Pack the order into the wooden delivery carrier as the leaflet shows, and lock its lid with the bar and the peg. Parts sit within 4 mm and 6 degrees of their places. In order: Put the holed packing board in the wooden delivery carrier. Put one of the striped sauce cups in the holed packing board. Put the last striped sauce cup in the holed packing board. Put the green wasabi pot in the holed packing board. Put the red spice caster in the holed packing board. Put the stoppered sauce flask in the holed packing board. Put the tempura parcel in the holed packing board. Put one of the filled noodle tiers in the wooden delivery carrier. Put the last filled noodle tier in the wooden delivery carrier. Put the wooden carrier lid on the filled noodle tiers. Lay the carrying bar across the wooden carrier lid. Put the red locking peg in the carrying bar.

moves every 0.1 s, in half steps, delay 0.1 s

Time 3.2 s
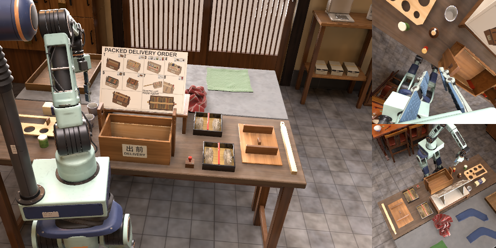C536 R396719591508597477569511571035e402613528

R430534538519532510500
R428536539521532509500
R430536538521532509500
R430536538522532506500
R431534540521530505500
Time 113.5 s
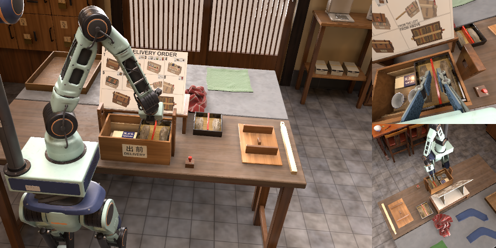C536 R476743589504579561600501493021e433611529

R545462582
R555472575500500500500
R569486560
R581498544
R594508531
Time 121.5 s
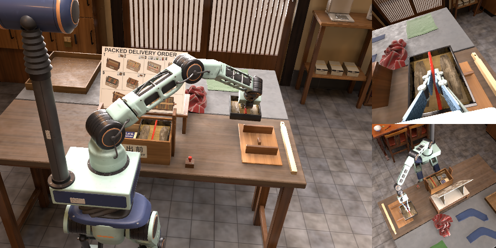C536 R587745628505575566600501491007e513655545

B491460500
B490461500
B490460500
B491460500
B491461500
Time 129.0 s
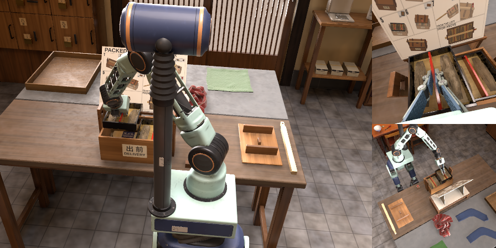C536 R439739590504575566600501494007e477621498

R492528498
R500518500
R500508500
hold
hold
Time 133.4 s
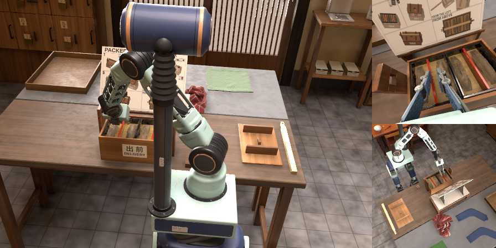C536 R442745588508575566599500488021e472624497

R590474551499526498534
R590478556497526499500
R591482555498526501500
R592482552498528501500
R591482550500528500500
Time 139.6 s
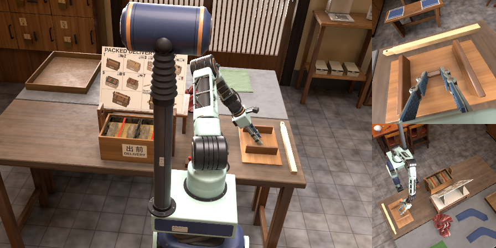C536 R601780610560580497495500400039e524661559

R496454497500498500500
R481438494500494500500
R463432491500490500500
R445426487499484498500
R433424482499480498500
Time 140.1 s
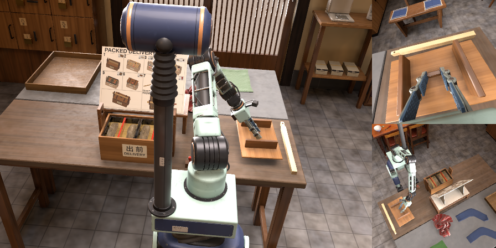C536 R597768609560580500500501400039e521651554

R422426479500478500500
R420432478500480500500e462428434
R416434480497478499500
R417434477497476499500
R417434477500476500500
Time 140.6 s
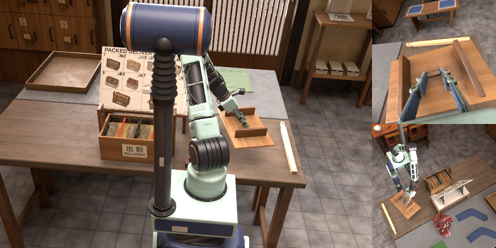C536 R576749603559580513521501402039e509630537

R417434477500476500500
R416436480497476499500
R416438480497478499500
R414438481500476500500
R416438480500476500500
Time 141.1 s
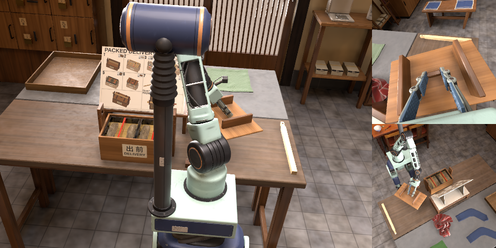C536 R553731597554580527544500410039e505615515

R413438479500476500500
R410442481500474500500
R406448483499472498500
R400454488499472498500
R395468496500472500500
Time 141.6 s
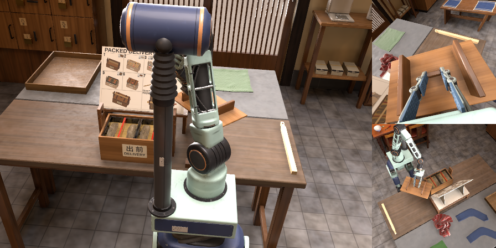C536 R528716592546579540565501424039e512606495

R392482502500470500500
R388492504500468500500
R386494503500466500500
R389496501500466500500
R390496499500464500500
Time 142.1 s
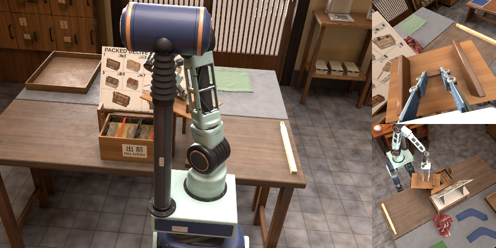C536 R499711591533579551584500446039e511606491

R388496495501462502500
R390496491501464502500
R401496490500466500500
R412500489500470500500
R428508489501474502500
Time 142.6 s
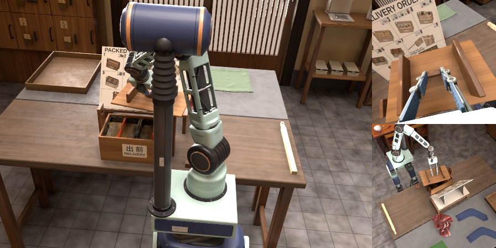C536 R470710590515579559597500476039e506606491

R442514490501478502500
R460522494500486500500
R477528496500492500500
R490526499
R499518498
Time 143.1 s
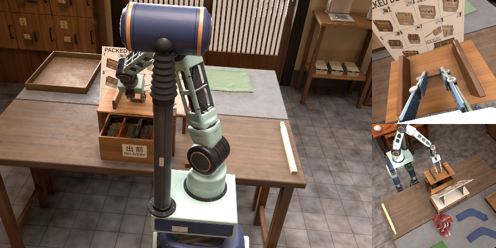C536 R455716588504579561600500493039e502608493

R502508499
hold
hold
hold
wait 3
R499506498
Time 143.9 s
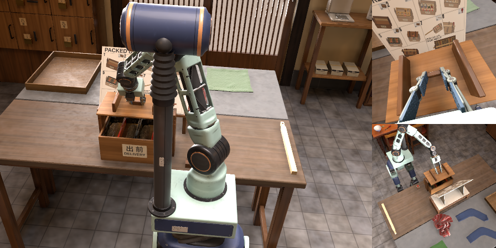C536 R455718588504580560600500494039e500609494

R499514498
R500520500
R500522500
R500532500
R499544498
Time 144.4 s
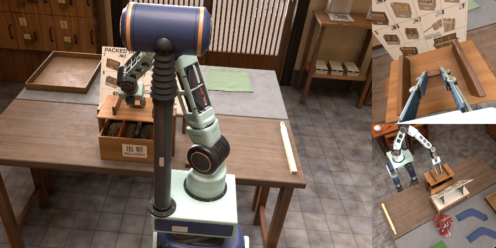C536 R455723588504580560600500494039e498610495

R499558498502500499500
R499566498
R500560500
R500552500
R499538498
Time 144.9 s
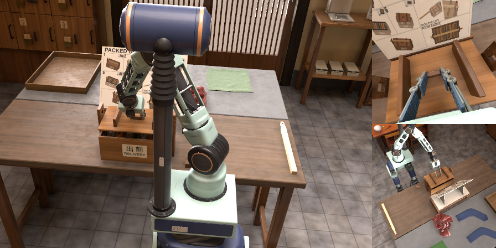C536 R455740587504579561600500494039e486616498

R499530498
R500520500501498502500
R499514498
R499506498
hold
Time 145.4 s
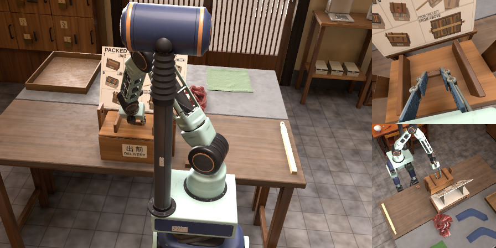C536 R455746587503579561600501494039e479620498

R499504498499500498500
hold
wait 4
R501502497
R503500496
R504502495
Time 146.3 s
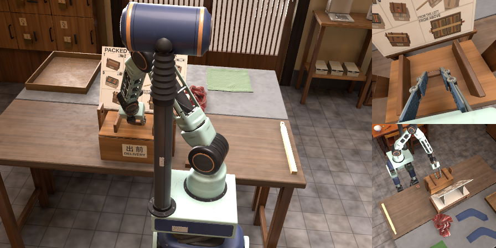C536 R455746587503579561600501494039e479620498

R505504497
R503502501
R502498504
R500498504
R497498504
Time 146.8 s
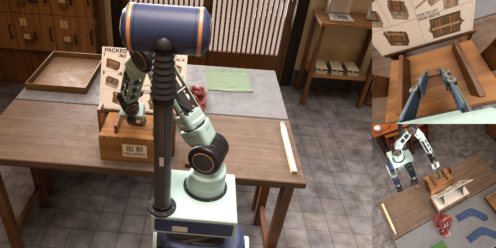C536 R456747587503580560600501494039e479620499

R496498500
R495498498
R497498495
R501498493
R501498497
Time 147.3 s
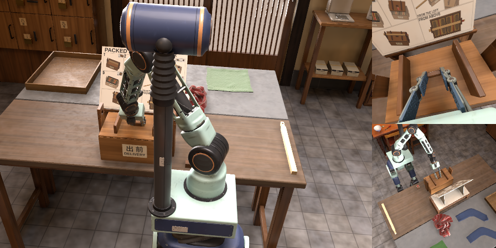C536 R455747587503579561600500494039e479620499

R503500501
hold
R501500502
hold
hold
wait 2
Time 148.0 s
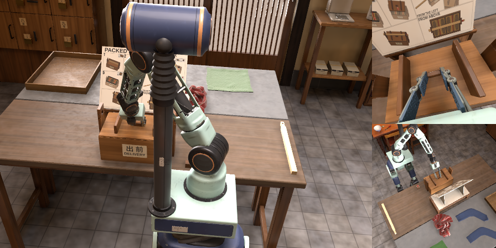C536 R456747587503579561600500494039e479620498

hold
R500502500500500500518
hold
hold
hold
hold
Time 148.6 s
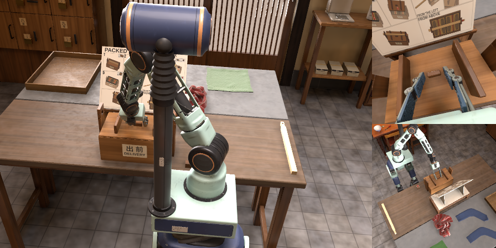C536 R456747587503579561600500494058e478620498

hold
R500482491
R501462481
R508448482
R519446492
R537444505497502499500
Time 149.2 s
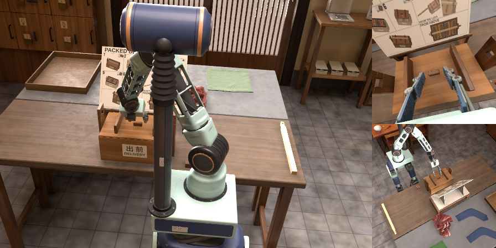C536 R457739584503579561600501494058e485616496

R556440519497502499491
R574442530
R584448536
R588452541
R587456543
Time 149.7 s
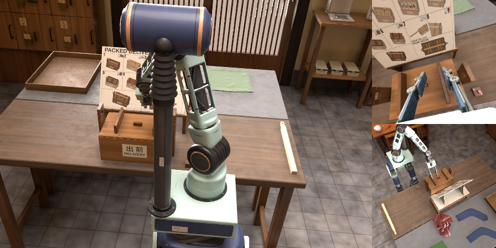C536 R474723591503580560600500494049e504608494

R589458542
R588458541
R592456539
R591456537
R591456533
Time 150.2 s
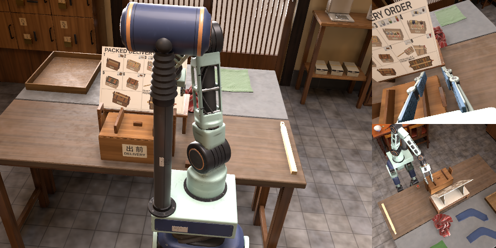C536 R499711602503580560600501493049e517605492

R591456530
R596460525
R597464522
R601470518
R602476512
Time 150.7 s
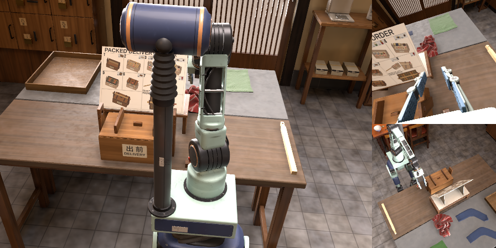C536 R525700610504579561600500493049e524604489

R603486505500500500500
R606496499
R604510491
R600520487
R600532479502498499500
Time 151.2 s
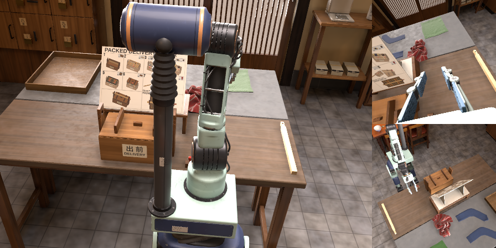C536 R553699610504580560600501493049e529604491

R597542477
R592550472501498502500
R587554471
R585556472502500499500
R584560470
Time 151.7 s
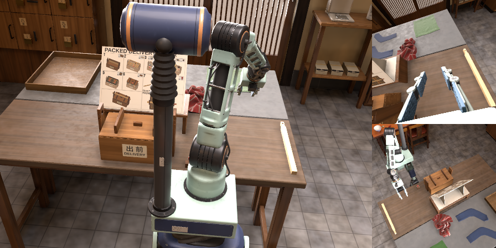C536 R579712602502579561600502494049e536606498

R585562467
R583562468
R581560469
R581560469
R583562468499502498500
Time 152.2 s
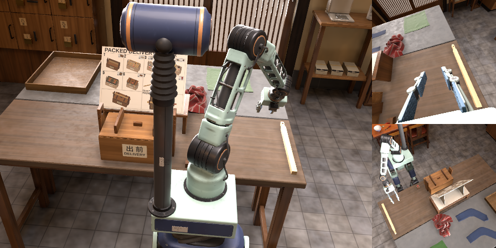C536 R601729594502579561600502494049e551612507

R581562469
R580564468
R579564470
R580568472501502497500
R573568476
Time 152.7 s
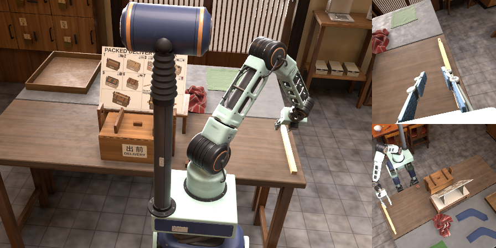C536 R623746585502579561600502493049e569623514

R562566480
R551562488
R531556499499500498500
R515550507
R506538511
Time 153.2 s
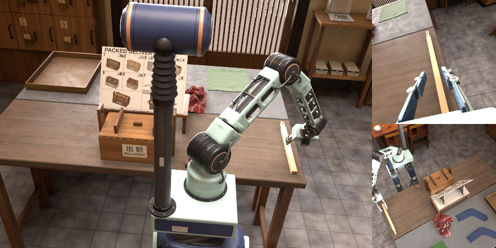C536 R637765583503579561600502493049e585639518

R502524508
R499510503
hold
R500500500
hold
hold
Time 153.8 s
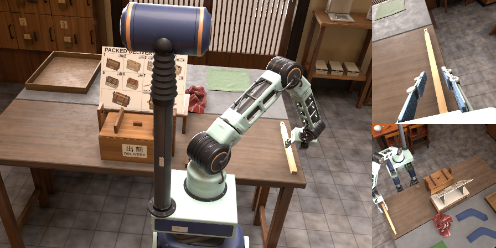C536 R637768584503579561600501493049e587642519

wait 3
R499520507
R498542513499502498500
R498550517
R500544516
R500538512
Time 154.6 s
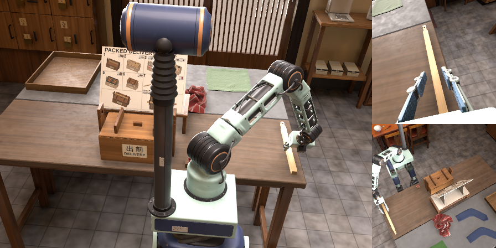C536 R637775586504579561600501492049e589646521

R502532508500500500500
R501520506
R500512504
R500506504
hold
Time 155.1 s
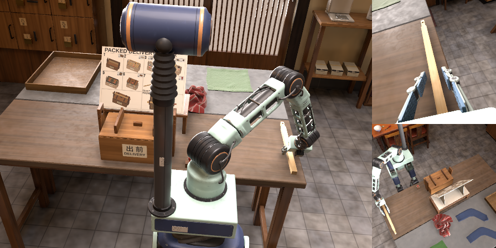C536 R637782588504579561600501492049e592652523

hold
hold
R500500500500500500460
R500500500500500500460
R500500500500500500460
R499500498500500500460
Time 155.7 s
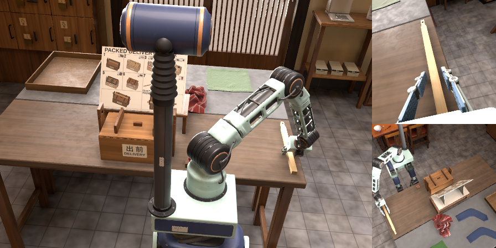C536 R637783589504579561600501492042e592653523

R499500498500500500470
R500500500
hold
hold
hold
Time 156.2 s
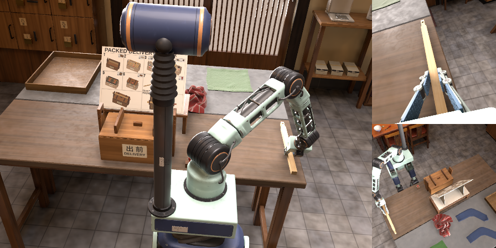C536 R637783589504579561600501492023e592653523

hold
R500478500
R496452502e475464500
R487424505500502500500
R475410509500504500500
R466402514500504500500
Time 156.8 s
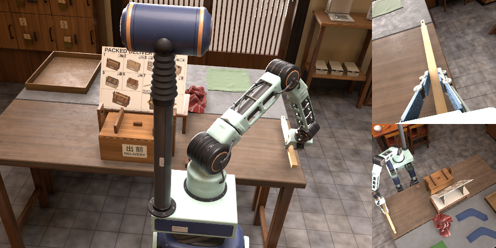C536 R635771589505579560600500491023e587646523

R459402516501506502500
R454402516501506502500
R452402517501506502500
R451406518501506502500
R451406520500508500500
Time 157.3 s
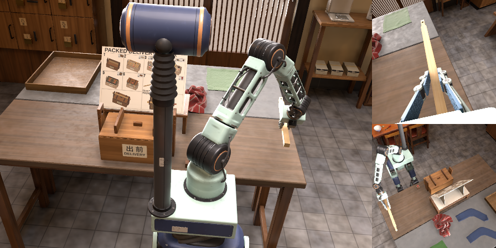C536 R623745594509579560599501485023e570626518

R451406518500508500500
R449408519501506502500
R449408519501508502500
R444408519501510502500
R439414517500514500500
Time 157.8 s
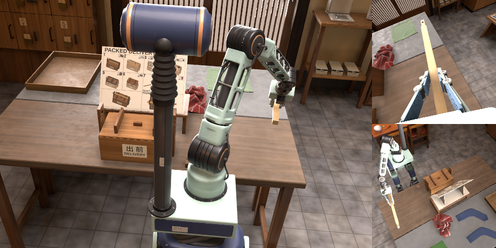C536 R610719599514579559597501477023e550613509

R434420518500516500500
R432434517500520500500
R432450514501522502500
R431466511501522502500
R429482507498524501500
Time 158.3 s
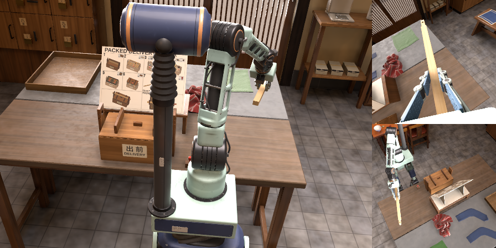C536 R592701603524579557592501461023e533606498

R425494505498526501500
R422504499500526500500
R422512495500524500500
R416518491500524500500
R406522487500526500500
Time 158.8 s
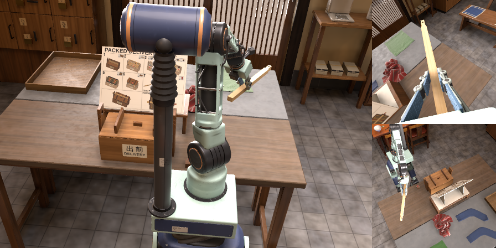C536 R568701603537579548579500439023e520605494

R398526480502528499500
R395524475502528499500
R397524474500526500500
R395524471500526500500
R397522470498524501500
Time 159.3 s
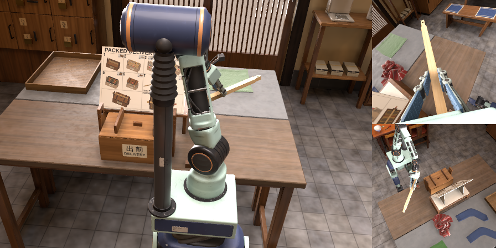C536 R543707597548578539563500422023e506607494

R405520472498522501500
R419518476500520500500
R434514479500516500500
R456510485499510503500
R478504494
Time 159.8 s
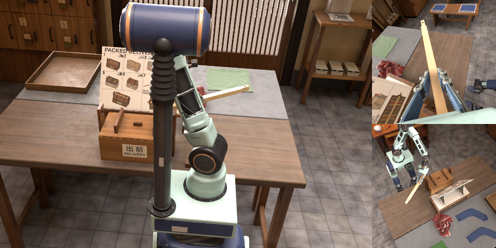C536 R521712590555578529547499412023e491612494

hold
hold
hold
B500501500
B500503500
B500506500
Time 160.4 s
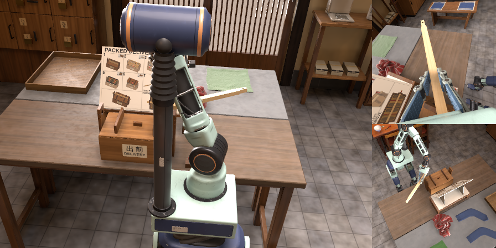C536 R520712590554579528547500412023e490613494

R500500500501500497500 B500510500
B500513500
B500515500
B500517500
B500520500
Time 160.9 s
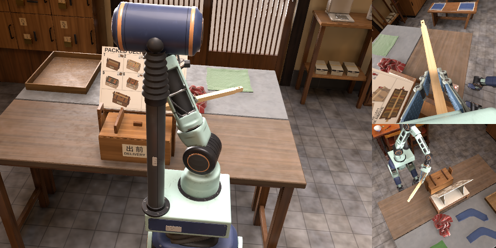C536 R514712590555578529547500412023e484613494

B501522500
B501524500
B500527500
B500530500
B500531500
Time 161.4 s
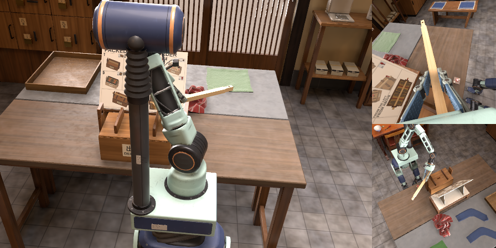C536 R502712591555579529547500412023e471613495

B501532500
B501535500
B500536500
B500536500
B500537500
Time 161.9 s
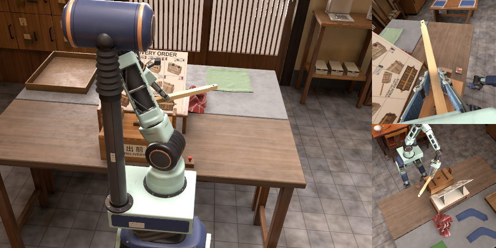C536 R483712593555579529547500412023e453613496

B501539500
B501540500
B501540500
B500540500
B500540500
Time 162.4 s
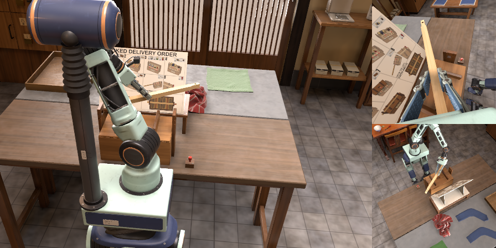C536 R463712594555578529547500412023e432613498

B500539500
B501539500
B501538500
B501537500
B500536500
